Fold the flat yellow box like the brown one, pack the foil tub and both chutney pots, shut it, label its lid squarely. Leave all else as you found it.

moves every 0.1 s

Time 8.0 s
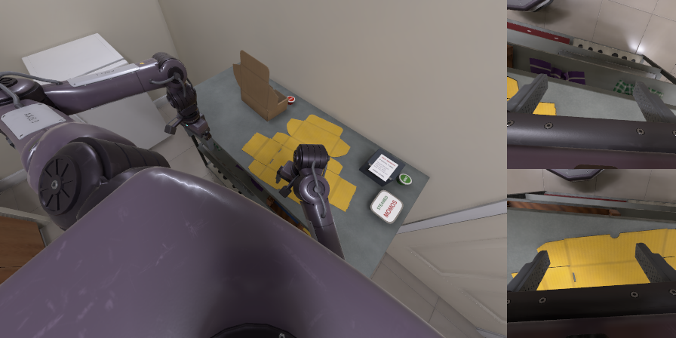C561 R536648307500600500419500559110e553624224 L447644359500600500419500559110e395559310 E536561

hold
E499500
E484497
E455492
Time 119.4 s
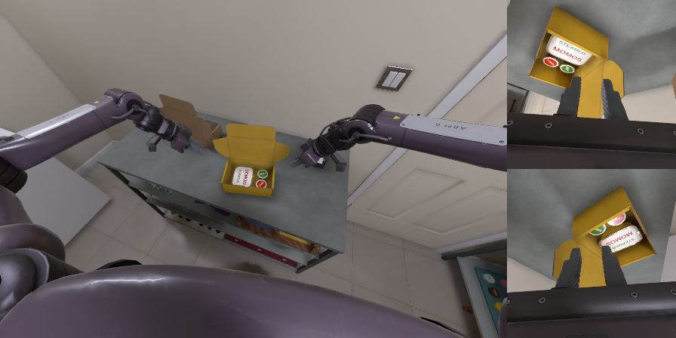C553 R542632357458587525442495419026e610545280 L449630371555582516467504594026e385560288 E509553

R509490516504482502500e492496507 L508496517503517500500
R504493520504482502500e483499515 L507498516502517500500
R500495522503481502500 L507498516502516500500
R498497521503481503500 L507499516503516501500
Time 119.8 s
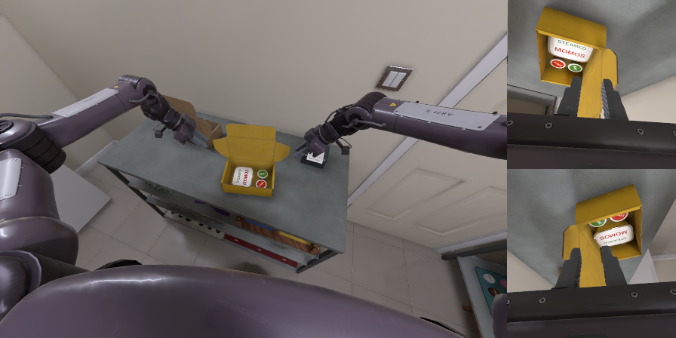C553 R543630366449584516467498406026e605543284 L452630379558582504492501600026e397559300 E509553

R497498522504482503500 L507499516503516501500
R498498525504485502500 L508498517502514500500e554489534
R498498527503488502500 L509497519502511500500e563491531
R499498518502493501500 L506495514502506501500e548495521
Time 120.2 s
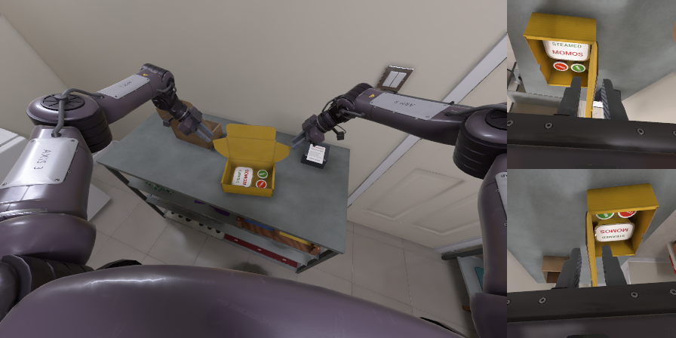C553 R541629377443582508488502401026e591546293 L455630387558582495511498599026e417554313 E509553

Le522499507
hold
hold
L500500495500500500500
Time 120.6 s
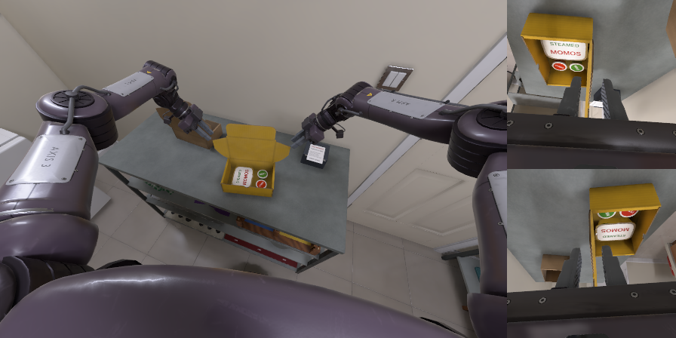C553 R541629378443582508489502401026e590546294 L455629388557582495512497599026e421554315 E509553

L501501497
hold
R501501499
hold
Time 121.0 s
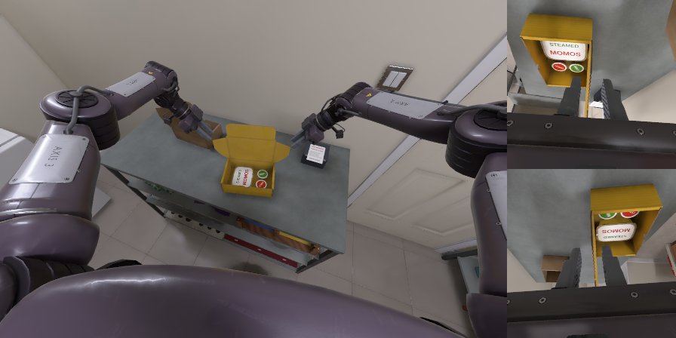C553 R541630378443582508489502401026e589546294 L455629388557582495512498599026e421554315 E509553

hold
hold
hold
R497503497500501500500 L504503495
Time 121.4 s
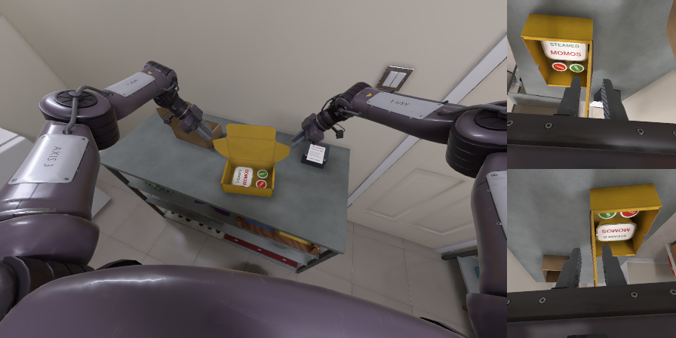C553 R541630378443582509488502401026e589546294 L455629388557582495512498599026e421554315 E509553

R493509496499503500500 L508509493
R485520498 L516521492
R479529501500501500497 L522530493500500500497
R481527501 L519527495
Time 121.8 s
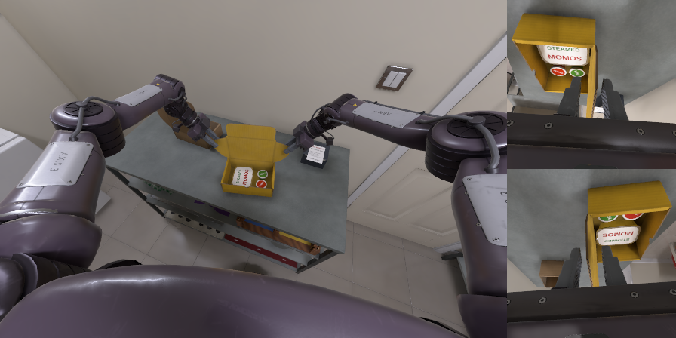C553 R534640378444582509486501401026e586552296 L462639387557582495512498599026e421559315 E509553

R489517501501501500500 L513517496500499500500
R495507497501507500500 L507508493500493500500
R498501493500514500497 L503501491500486499500
R500498492500518501500 L500497491500482499497
